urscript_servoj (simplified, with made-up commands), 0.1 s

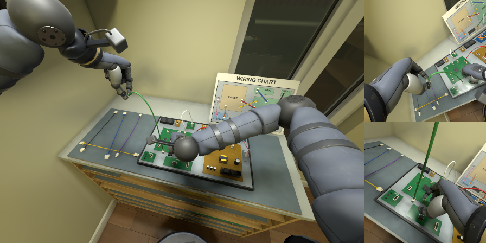R joints 84 24 -108 121 32 -79 126, 468 5 111, 8 29 -95, 98 -20 2, 14, tips 15 26 125, 15 68 125, 6 43 74, -10 40 66, -21 39 59. L joints 95 42 -63 114 77 -93 49, 500 118 388, 0 0 -100, -94 34 0, 2, tips 16 -34 124, 16 -58 126, 6 -45 63, -10 -43 56, -22 -42 51. Torso joints 791. Base. Camera 130 -9 625, 70 -8 -71, -11 -99 0
right: servoj([1.4629, 0.4208, -1.8831, 2.1047, 0.5541, -1.3797, 2.2023])
right: rq_move(217)
right: set_thumb([0.015, 0.026, 0.125])
right: set_index([0.015, 0.068, 0.125])
right: set_middle([0.006, 0.043, 0.074])
right: set_ring([-0.010, 0.040, 0.066])
right: set_little([-0.021, 0.039, 0.059])
left: servoj([1.6586, 0.7383, -1.1014, 1.9893, 1.3450, -1.6159, 0.8527])
left: rq_move(249)
left: set_thumb([0.016, -0.034, 0.124])
left: set_index([0.016, -0.058, 0.126])
left: set_middle([0.006, -0.045, 0.063])
left: set_ring([-0.010, -0.043, 0.056])
left: set_little([-0.022, -0.042, 0.051])
set_torso([0.791])
set_base([0.000, 0.000, 0.0000])

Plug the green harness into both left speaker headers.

right: servoj([1.4401, 0.3875, -1.8700, 2.0643, 0.5508, -1.3727, 2.2130])
right: rq_move(218)
right: set_ring([-0.010, 0.041, 0.066])
left: servoj([1.6592, 0.7376, -1.1014, 1.9895, 1.3451, -1.6164, 0.8536])
left: rq_move(255)
left: set_thumb([0.017, -0.044, 0.121])
left: set_index([0.017, -0.048, 0.124])
left: set_ring([-0.011, -0.043, 0.056])
left: set_little([-0.021, -0.042, 0.051])
set_base([0.000, 0.000, -0.0001])
